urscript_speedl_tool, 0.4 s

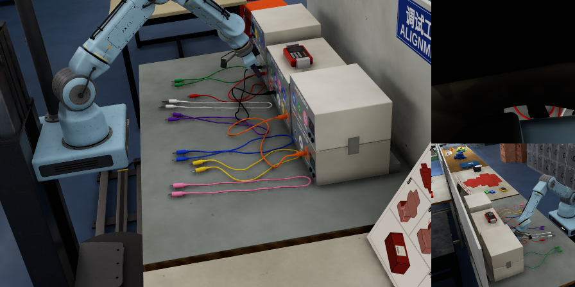R 55 829 1882, 40 92 5, 12 0 -99, 24. Base. Camera 889, -6 51 86, 99 11 0

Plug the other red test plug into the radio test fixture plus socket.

speedl(in_tool([-0.099, 0.002, -0.137, 0.05, 0.00, -0.11]), a=5)
rq_move(170)
set_base([0.000, 0.000, 0.000])
